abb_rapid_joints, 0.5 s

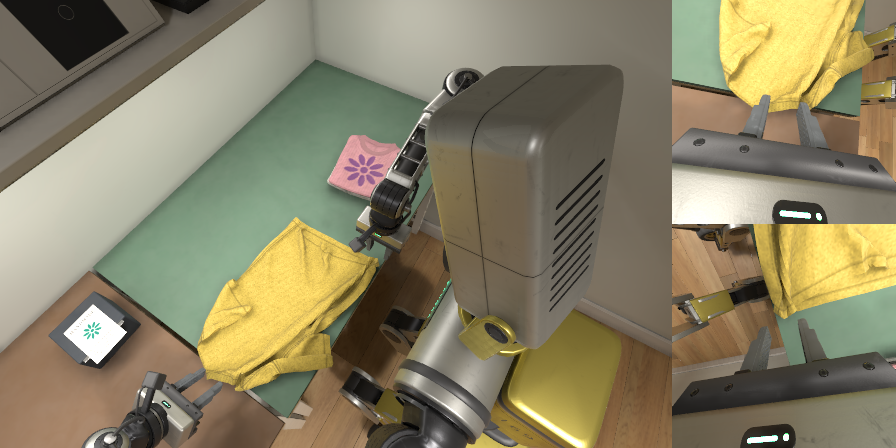R joints 100 43 -104 138 -90 79 2, 278 -123 850, 0 2 -100, 100 4 0, 37. L joints 99 80 -112 94 -46 69 -87, 403 324 852, 3 -67 -74, -100 -4 0, 36. Torso joints 319. Base. Camera 137 228 1595, 31 -41 -86, -81 -58 -2
T_ROB_R: MoveAbsJ [100.4,43.2,-104.0,138.0,-90.0,78.5,1.6], vmax, fine, tool0;
T_ROB_R: g_MoveTo 37.0;
T_ROB_L: MoveAbsJ [98.7,80.0,-112.4,94.4,-46.2,68.7,-87.4], vmax, fine, tool0;
T_ROB_L: g_MoveTo 36.4;
Set_torso [319.2];
Set_base [0.0,0.0,0.0];

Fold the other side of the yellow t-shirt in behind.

T_ROB_R: MoveAbsJ [102.1,50.3,-100.5,134.9,-84.5,77.9,-8.8], vmax, fine, tool0;
T_ROB_L: MoveAbsJ [107.1,76.9,-108.8,103.4,-59.6,74.0,-66.4], vmax, fine, tool0;
Set_base [0.1,0.0,0.0];
